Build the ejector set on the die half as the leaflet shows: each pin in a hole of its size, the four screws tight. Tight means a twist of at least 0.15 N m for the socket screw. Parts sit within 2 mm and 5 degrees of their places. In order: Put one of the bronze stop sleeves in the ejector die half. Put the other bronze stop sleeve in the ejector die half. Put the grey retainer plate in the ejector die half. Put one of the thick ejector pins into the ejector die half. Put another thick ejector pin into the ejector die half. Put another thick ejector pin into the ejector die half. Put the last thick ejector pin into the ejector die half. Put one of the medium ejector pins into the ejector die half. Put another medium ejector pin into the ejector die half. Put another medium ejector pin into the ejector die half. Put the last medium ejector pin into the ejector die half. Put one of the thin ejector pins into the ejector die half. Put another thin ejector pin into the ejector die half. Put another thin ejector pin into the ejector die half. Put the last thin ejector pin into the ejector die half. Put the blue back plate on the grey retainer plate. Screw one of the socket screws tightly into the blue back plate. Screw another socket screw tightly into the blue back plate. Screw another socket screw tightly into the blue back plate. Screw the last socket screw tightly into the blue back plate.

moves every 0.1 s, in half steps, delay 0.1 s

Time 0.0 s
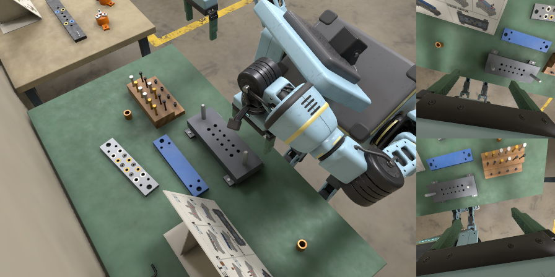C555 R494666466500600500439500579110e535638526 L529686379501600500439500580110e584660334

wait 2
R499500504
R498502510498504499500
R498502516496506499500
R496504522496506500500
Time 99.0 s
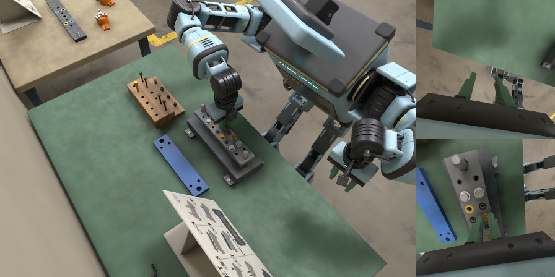C555 R511733421499600501582500558019e479671490 L592717361500600500435500576042e662689347

hold
R500490500
R500468500
R484454510500500500506
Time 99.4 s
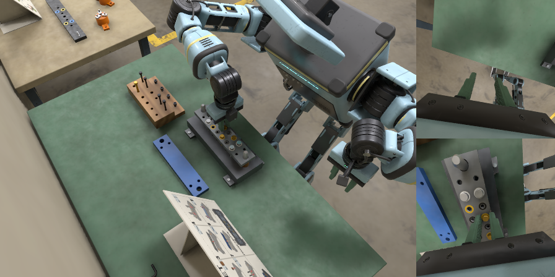C555 R511732421499600501582500558018e479670490 L592717361500600500435500576042e662689347

R459452527
R436464542
R420484553e476506573
R413498556500500500500e477514577
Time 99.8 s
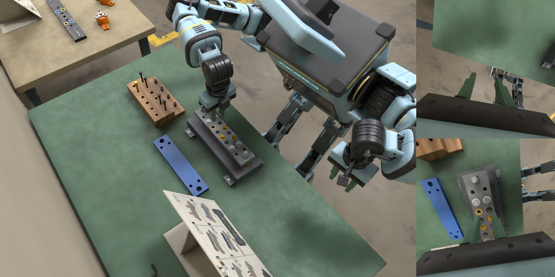C555 R503723426499600501582500558024e477668498 L592717361500600500435500576042e662689347

R411502557e481516577
R412502555500500500500
R412500555
R413500558
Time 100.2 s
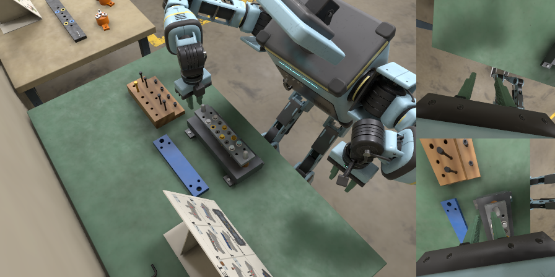C555 R484722439499600500582500558024e472672515 L592717361500600500435500576042e662689347

R413500558500500500500
R411500557e499514553
R412500555
R412500555
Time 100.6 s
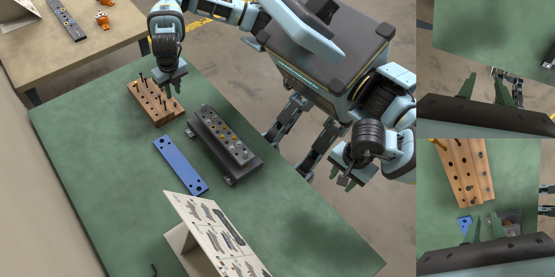C555 R464722452500600500582500558024e471677528 L592717361500600500435500576042e662689347

R413502558
R412500555
R414500555
R423504550e503506517
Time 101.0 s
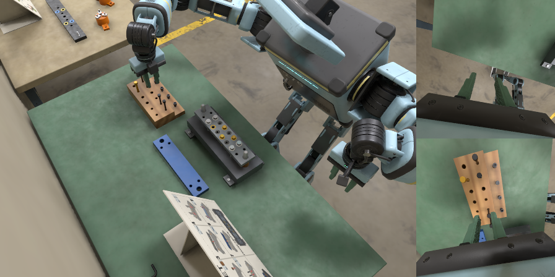C555 R445722465500600500582500558024e471681536 L592717361500600500435500576042e662689347

R436510541e503504512
R451520532499500502500e498510508
R465538523e497518507
R479546512e497516505
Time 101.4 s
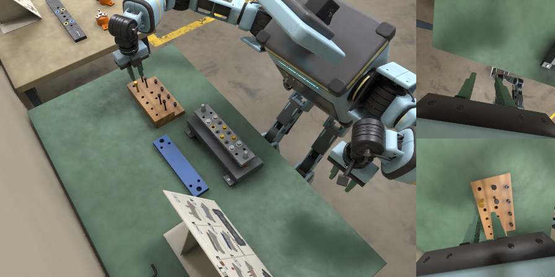C555 R431725474500600500582500558024e471683538 L592717361500600500435500576042e662689347

R490546506
R497532501
R500516500
hold
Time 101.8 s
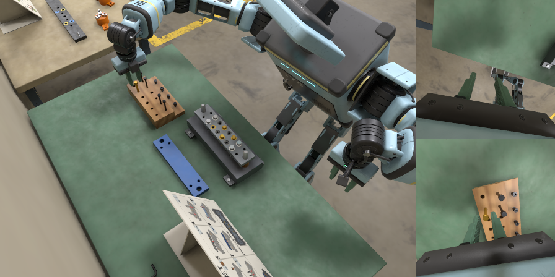C555 R428734476500600500582500558024e471686540 L592717361500600500435500576042e662689347

hold
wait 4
R500498500
R500498500501500498476
hold
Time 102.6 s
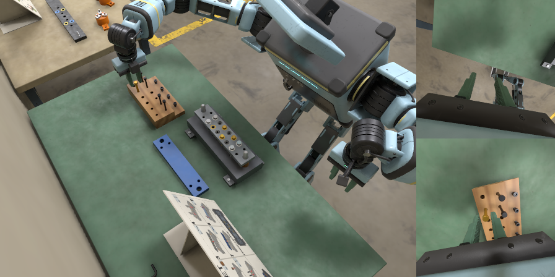C555 R428734476500600500582500558024e471686540 L592717361500600500435500576042e662689347

hold
hold
hold
hold
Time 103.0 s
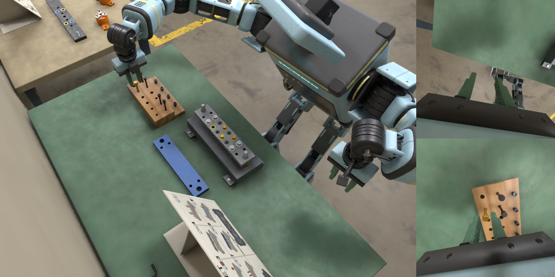C555 R428734476501600500582500558018e471686539 L592717361500600500435500576042e662689347

hold
hold
R500496500
R500480500
R501456498
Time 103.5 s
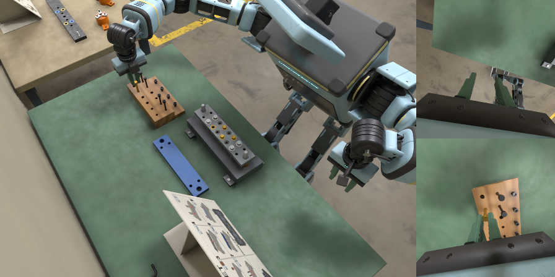C555 R428733476501600500582499558012e471686539 L592717361500600500435500576042e662689347

R501428498
R498406499
R501396498
R510402494e509454476
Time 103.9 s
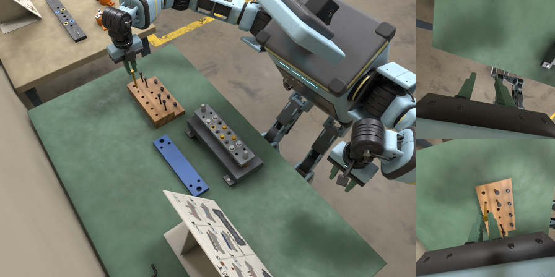C555 R428716476501600500582500558012e471681537 L592717361500600500435500576042e662689347

R534426474
R562452454
R578478444
R584492440
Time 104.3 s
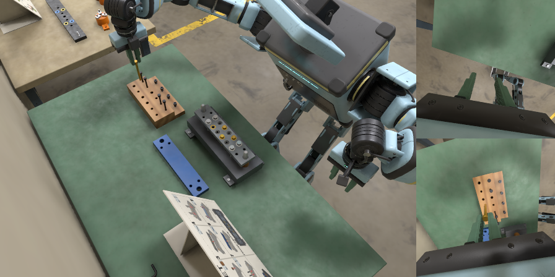C555 R437702469500600500582500558012e473673532 L592717361500600500435500576042e662689347

R584500440e503484479
R587502437
R586500439
R585500438500500500500
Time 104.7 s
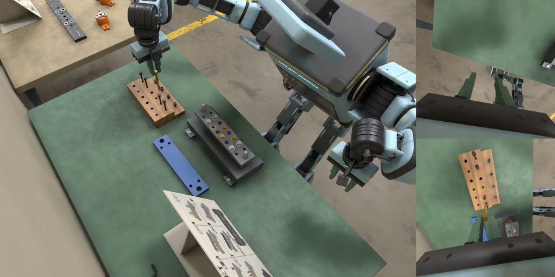C555 R456702455500600500582500558012e474670528 L592717361500600500435500576042e662689347

R585500438e508478455
R585500438e512476452
R585500438e512478446
R584500440e513480444
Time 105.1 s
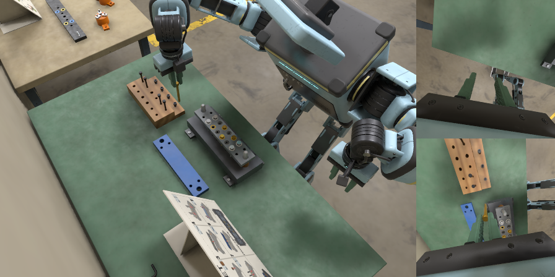C555 R475702441500600501582500558012e475666518 L592717361501600500435500576042e662689347

R584500440e518480440
R584500440e521482437
R573502448e520484443
R558504457
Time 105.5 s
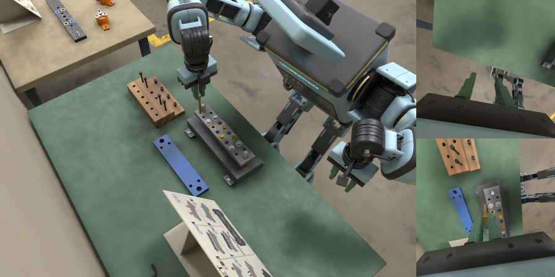C555 R493702428500600501582500558012e479661504 L592717361501600500435500576042e662689347

R541518471
R526532482
R513540491
R504536495
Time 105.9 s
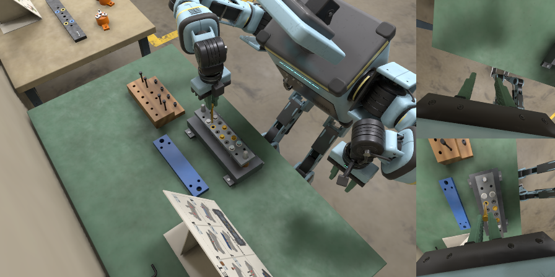C555 R501707422500600500582500558012e481661496 L592717361500600500435500576042e662689347

R500522500
hold
hold
hold
hold
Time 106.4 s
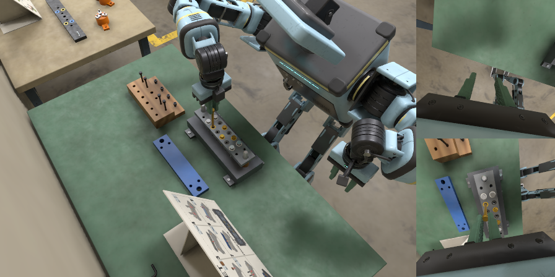C555 R501711422500600500582500558012e480663496 L592717361500600500435500576042e662689347

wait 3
R500502500
R502508501
R502518501
R500534500
R500546500
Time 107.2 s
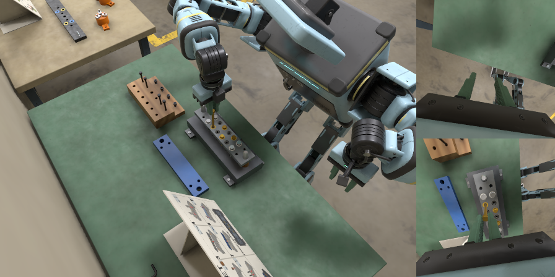C555 R502713422500600500582500558012e480664496 L592717361500600500435500576042e662689347

R500552500501502498500e492518498
R499554502e493518497
R499550502e493518497
R502548501
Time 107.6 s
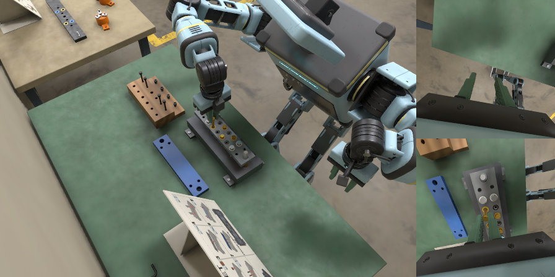C555 R501724422500600501582500557012e478668495 L592717361500600500435500576042e662689347

R502538501
R500526500
R500512500
hold
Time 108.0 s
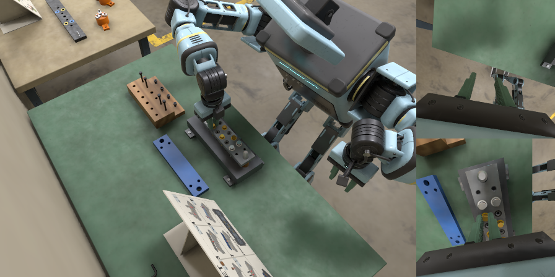C555 R501732422500600500582500557012e476671495 L592717361500600500435500576042e662689347

hold
R502500501500500500510
R502500501500500500506
R500500500
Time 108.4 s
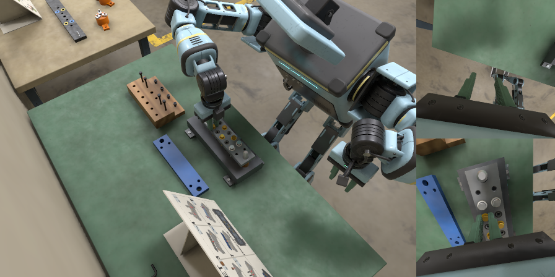C555 R501733422500600500582500557020e476672495 L592717361500600500435500576042e662689347

hold
R498490499
R498470499
R484454510500500500504
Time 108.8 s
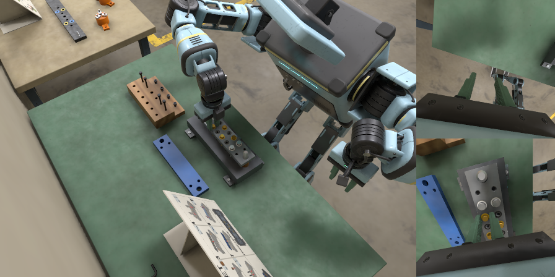C555 R501732422500600500582500557018e476671495 L592717361500600500435500576042e662689347

R460452528
R436464542
R420484553e483506567
R413498556e484510570
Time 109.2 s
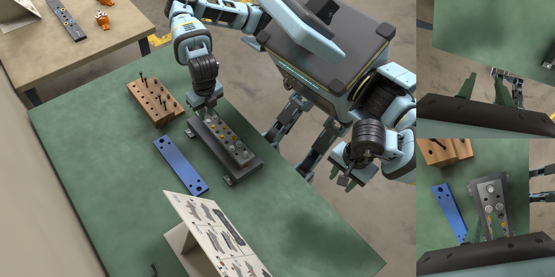C555 R493723428500600500582500557022e475669502 L592717361500600500435500576042e662689347

R413502558
R413502558
R413500556
R421504553499500502500
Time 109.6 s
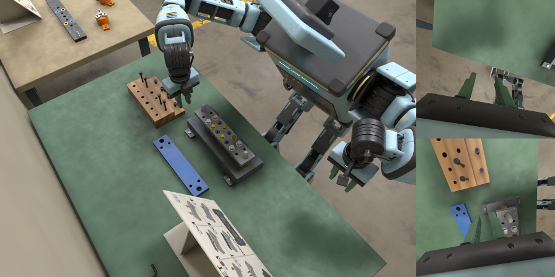C555 R474723440500600500582500557022e472673517 L592717361500600500435500576042e662689347

R435510544e498510541
R451522534
R465536523
R478548514
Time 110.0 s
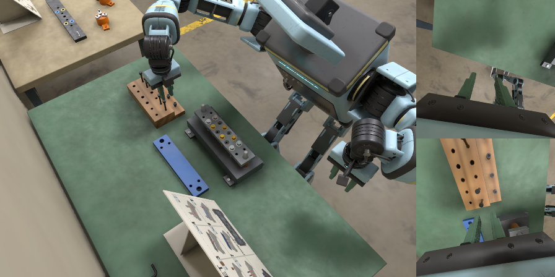C555 R460725450500600500582500557022e471676527 L592717361500600500435500576042e662689347

R490546506
R497532501
R500514500
hold
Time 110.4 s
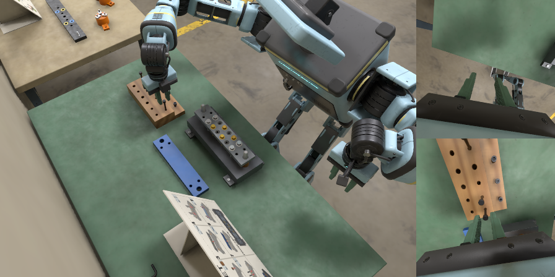C555 R457734452500600500582500557022e470681528 L592717361500600500435500576042e662689347

hold
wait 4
R501500498
R501500498500500500478
hold
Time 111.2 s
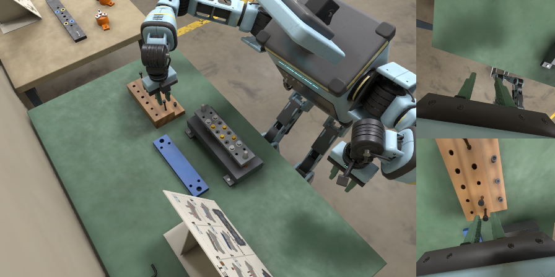C555 R457734452500600500582500557022e470681528 L592717361500600500435500576042e662689347

hold
hold
R500496500
R500478500
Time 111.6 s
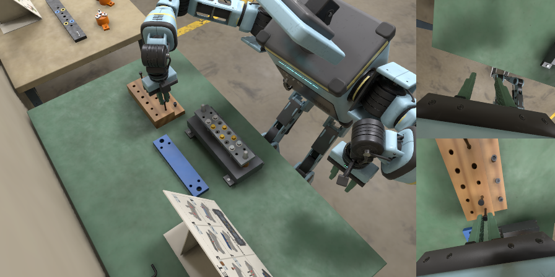C555 R457734452500600500582500557010e470681528 L592717361500600500435500576042e662689347

R500454500
R500424500
R501404498e512458488
R504394495e515452483
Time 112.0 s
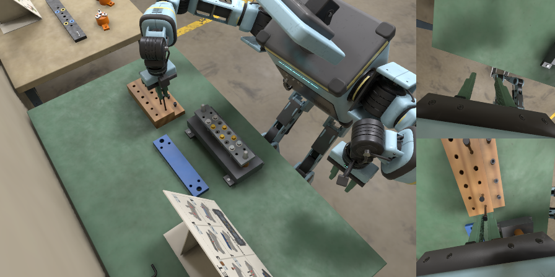C555 R457725452500600500582500557010e471678528 L592717361500600500435500576042e662689347

R511400490e516454476
R537428469
R565460447
R579482436
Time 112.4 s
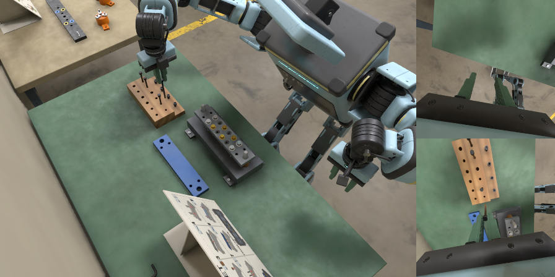C555 R461704449500600500582500557010e474668523 L592717361500600500435500576042e662689347

R584494431
R584500431e518476438
R583502433
R585500432
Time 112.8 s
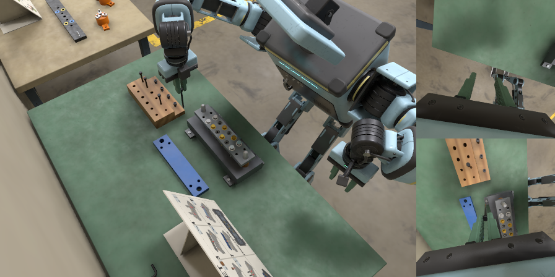C555 R479702434500600500582500557010e477663509 L592717361501600500435500576042e662689347

R585500432
R584500431e534482428
R580500434e539482428
R575500440e538488434
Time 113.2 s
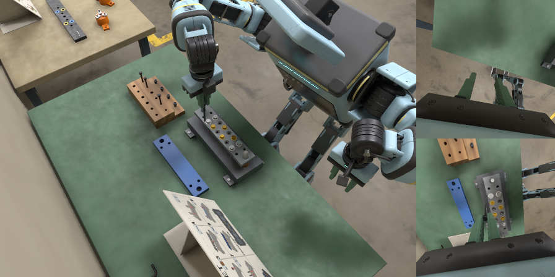C555 R497702419500600500582500557010e483659494 L592717361501600500435500576042e662689347

R562506450500500500500e533494445
R544518463
R529530476
R514540489
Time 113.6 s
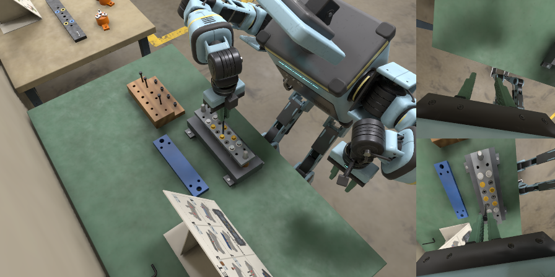C555 R511704408499600501582500557010e490658481 L592717361500600500435500576042e662689347

R505538498
R500522500
hold
R500500500
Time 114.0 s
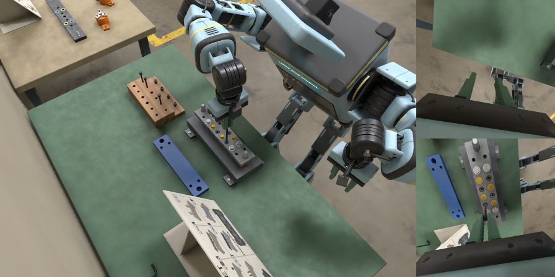C555 R513711406500600500582500557010e489661479 L592717361500600500435500576042e662689347

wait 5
R501502498
R501510498
R500520500
R499534502
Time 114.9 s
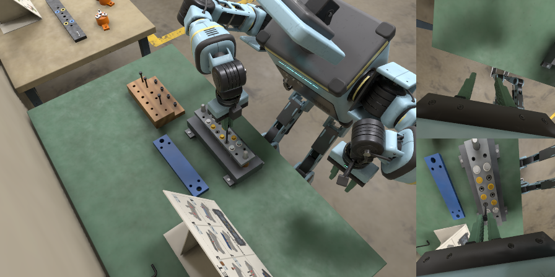C555 R513712406500600500582500557010e489661479 L592717361500600500435500576042e662689347

R500546500
R500552500
R500552500
R500552500
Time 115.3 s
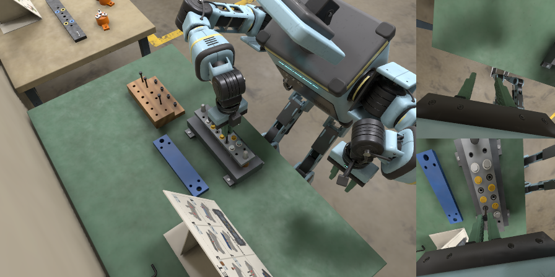C555 R513721406500600500582500557010e487665479 L592717361500600500435500576042e662689347

R500548500e495514496
R500538500
R502526501
hold
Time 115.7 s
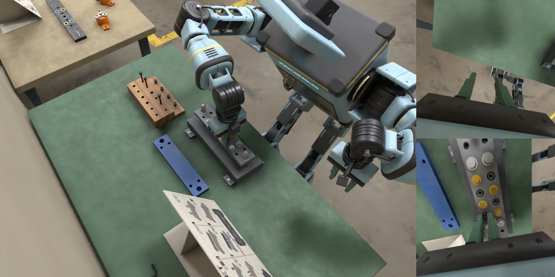C555 R513731406500600500582500557010e486669478 L592717361500600500435500576042e662689347

R500504500
hold
hold
R500500500500500500510
R500500500500500500506
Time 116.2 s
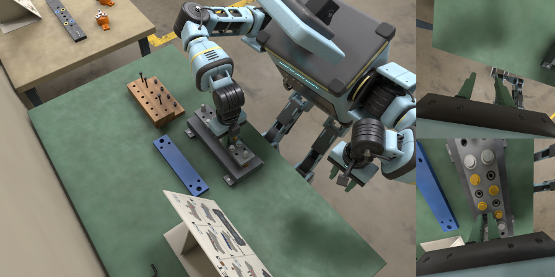C555 R513733406500600500582500557010e486669478 L592717361500600500435500576042e662689347

hold
hold
R500488500
R499466502
